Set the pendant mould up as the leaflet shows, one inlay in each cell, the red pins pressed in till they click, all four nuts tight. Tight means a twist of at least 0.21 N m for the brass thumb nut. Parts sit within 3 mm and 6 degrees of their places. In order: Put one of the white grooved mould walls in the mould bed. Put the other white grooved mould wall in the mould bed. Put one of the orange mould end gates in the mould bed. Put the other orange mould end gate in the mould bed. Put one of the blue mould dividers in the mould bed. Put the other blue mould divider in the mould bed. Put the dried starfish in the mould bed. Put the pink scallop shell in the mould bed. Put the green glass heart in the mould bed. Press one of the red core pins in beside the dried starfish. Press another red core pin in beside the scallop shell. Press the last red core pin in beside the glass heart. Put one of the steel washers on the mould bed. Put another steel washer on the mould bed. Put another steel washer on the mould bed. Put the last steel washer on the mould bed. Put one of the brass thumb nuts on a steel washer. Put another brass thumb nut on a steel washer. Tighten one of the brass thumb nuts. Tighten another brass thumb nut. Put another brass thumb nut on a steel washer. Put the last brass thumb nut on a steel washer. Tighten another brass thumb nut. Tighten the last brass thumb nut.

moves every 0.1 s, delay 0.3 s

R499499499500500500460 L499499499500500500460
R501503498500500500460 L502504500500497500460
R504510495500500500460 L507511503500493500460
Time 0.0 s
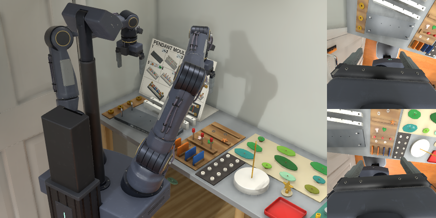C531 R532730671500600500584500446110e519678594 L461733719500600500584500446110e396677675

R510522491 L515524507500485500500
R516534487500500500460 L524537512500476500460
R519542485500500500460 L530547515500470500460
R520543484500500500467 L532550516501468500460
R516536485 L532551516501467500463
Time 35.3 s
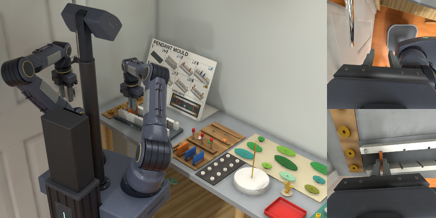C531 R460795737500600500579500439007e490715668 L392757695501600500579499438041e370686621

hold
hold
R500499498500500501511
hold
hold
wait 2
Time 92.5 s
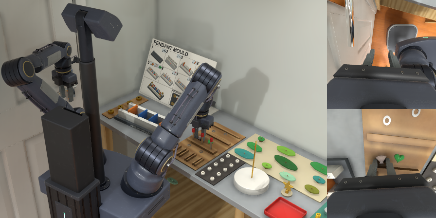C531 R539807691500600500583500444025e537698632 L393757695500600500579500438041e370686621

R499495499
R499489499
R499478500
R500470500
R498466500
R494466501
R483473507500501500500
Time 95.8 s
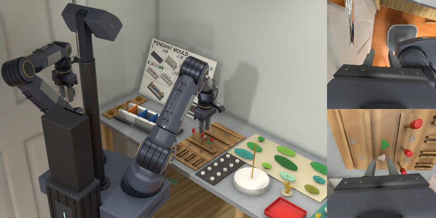C531 R544799695500600500437500422034e526693636 L393757695500600500579500438041e370686621

R500512499500501500500
R499510499
R499507500
R500504499
hold
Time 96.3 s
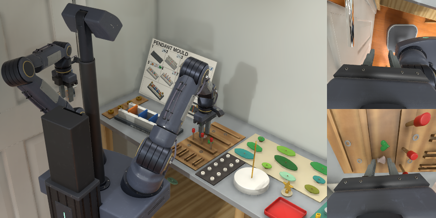C531 R544806695500600499434500425034e527695639 L393757695500600500579500438041e370686621

R500500499
R499499499501500500484
hold
R500499499
hold
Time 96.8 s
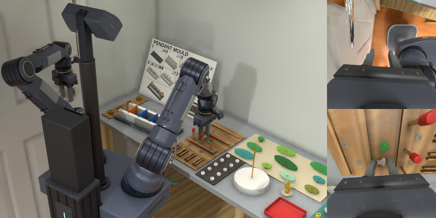C531 R544807695500600500434500425034e527696640 L393757695500600500579500438041e370686621

hold
hold
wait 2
R500496500
R499491500 L501499499
R499483499 L510499499499497499500
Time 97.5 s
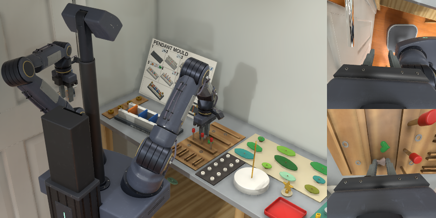C531 R544807695500600500434500425026e527695639 L393757695500600500579500438041e370686621

R499477499501499501500 L522499500496493497500
R496472500505497504500 L539499502493488496500
R492470501509493507500 L554498504491484495500
R487469501516488510500 L562498504490481494500
R483468502522485513500 L564498504488480494500
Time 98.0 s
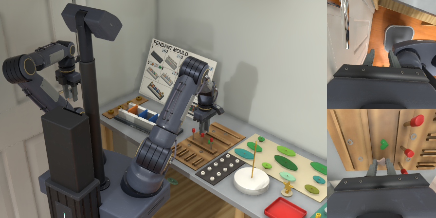C531 R543798695498600503435501424026e526691634 L402757696504600494584494447041e372683628

R480467502526483514500 L564497503488481494500
R478465502529482514500 L565496504487481495500
R478463502531482513500 L564496503484480495500
R479463502532484511500 L562497503481479495500
R479463502533486509500 L559496502477478494500
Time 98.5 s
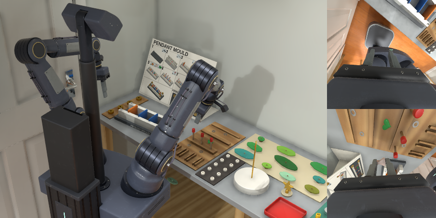C531 R534781697471588538456523413026e534687611 L436755698517596477596478482041e377678654

R479462501535487508500 L557495501473477494500
R480461501536488507500 L555493501468477495500
R481461500536491506500 L554493501465478497500
R481461499536493506500e521518481 L553493502463480498500
R483464498533495505500e523521485 L551492502462482499500
